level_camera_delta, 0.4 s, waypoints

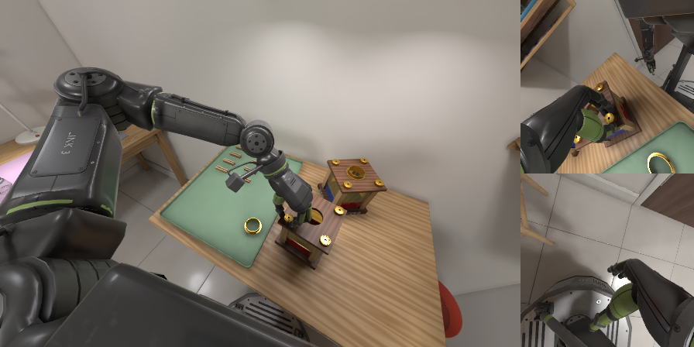R 268 980 -258, -37 77 52, 52 64 -57, 96, tips 15 -12 123, 21 106 124, 4 106 125, -13 107 122, -28 104 102. L 72 408 217, -1 100 0, -83 0 56, 18, tips 16 -31 124, 24 -62 125, 6 -65 126, -10 -40 58, -21 -40 52. Base. Head 19 48. Camera 1425, 0 74 67, 100 0 0

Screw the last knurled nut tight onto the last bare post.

R500500500500500500500i500500500r500500500 L500501501500586500485t499490497i499506498m500506498r499497498l500499499 B500500500
